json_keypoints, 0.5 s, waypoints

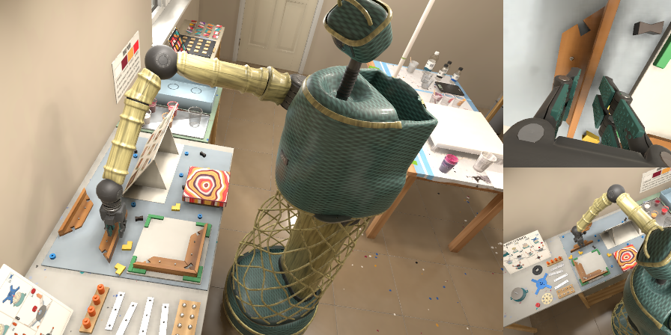R 796 -105 865, 0 0 -100, -93 38 0, 31. Base. Camera 761 792 2067, -35 -64 -68, -93 34 16
{"arm": {"points": [796.2, -104.2, 985.1, 819.1, -114.1, 865.1, 772.3, -95.2, 865.2]}, "base": [0.0, 0.0, 0.000]}

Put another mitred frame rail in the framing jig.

{"arm": {"points": [796.1, -105.2, 967.1, 819.2, -114.1, 847.0, 772.3, -95.2, 847.3]}, "base": [0.1, 0.0, 0.000]}
